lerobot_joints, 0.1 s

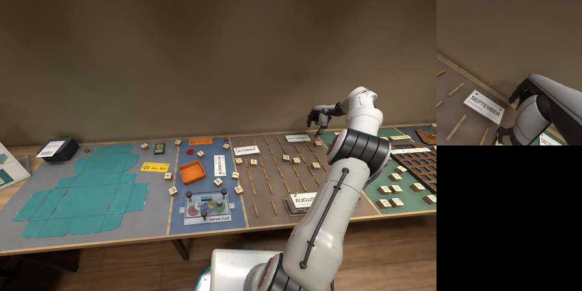R joints 34 50 51 12 62 -69, 776 -362 851, 0 0 -100, 100 10 0, 46, tips 21 20 175, 21 112 177, 9 62 105, -14 57 94, -30 56 84. Torso joints 362. Base. Camera 24 158 1433, 72 3 -70, 3 -100 0
{"j1.pos": 34.1, "j2.pos": 49.8, "j3.pos": 50.9, "j4.pos": 12.2, "j5.pos": 62.1, "j6.pos": -68.7, "grip.pos": 33, "thumb_x.pos": 21.5, "thumb_y.pos": 20.2, "thumb_z.pos": 175.5, "index_x.pos": 20.9, "index_y.pos": 112.1, "index_z.pos": 176.6, "middle_x.pos": 9.1, "middle_y.pos": 62.0, "middle_z.pos": 105.4, "ring_x.pos": -14.3, "ring_y.pos": 57.1, "ring_z.pos": 93.7, "little_x.pos": -30.0, "little_y.pos": 55.7, "little_z.pos": 84.3, "t1.pos": 362.2, "forward.pos": 0.0, "left.pos": 0.0, "turn_left.pos": 0.0}

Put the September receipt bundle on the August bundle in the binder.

{"j1.pos": 33.7, "j2.pos": 49.5, "j3.pos": 51.6, "j4.pos": 12.0, "j5.pos": 61.6, "j6.pos": -68.2, "grip.pos": 33, "thumb_x.pos": 21.5, "thumb_y.pos": 20.1, "thumb_z.pos": 175.4, "index_x.pos": 21.0, "index_y.pos": 112.0, "index_z.pos": 176.7, "middle_x.pos": 9.1, "middle_y.pos": 62.0, "middle_z.pos": 105.5, "ring_x.pos": -14.4, "ring_y.pos": 57.0, "ring_z.pos": 93.7, "little_x.pos": -29.5, "little_y.pos": 55.8, "little_z.pos": 84.4, "t1.pos": 362.2, "forward.pos": 0.0, "left.pos": 0.0, "turn_left.pos": 0.0}
